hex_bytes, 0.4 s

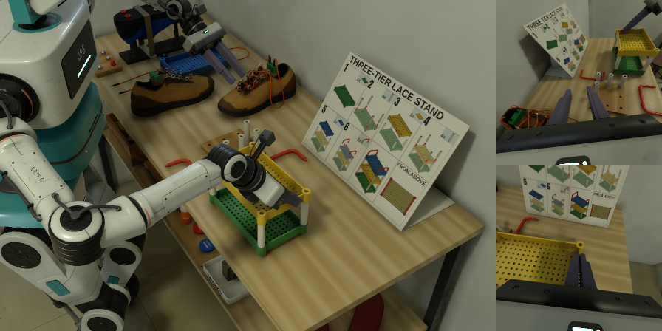R 95 842 883, 55 74 38, 56 0 -83, 3. L -43 803 1366, 65 58 -50, -61 0 -79, 38. Camera 979, -1 64 77, 100 1 0

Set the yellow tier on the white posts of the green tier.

800800800800800800C37800800800800800800B34
